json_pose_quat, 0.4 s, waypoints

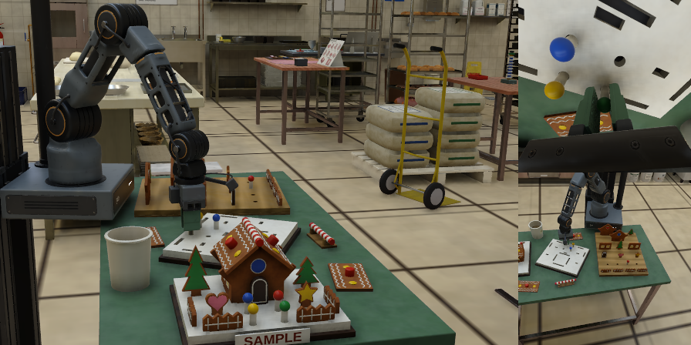R 391 -226 54, 1 0 -100, 30 -95 1, 17. Base. Camera 551 -1713 559, 0 97 -25, 100 0 1
{"arm": {"position": [0.391, -0.226, 0.054], "rotation": [0.003, 0.988, 0.152, 0.004], "gripper": 0.017}, "base": [0.000, 0.000, 0.000]}

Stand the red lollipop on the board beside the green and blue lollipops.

{"arm": {"position": [0.392, -0.226, 0.053], "gripper": 0.030}}
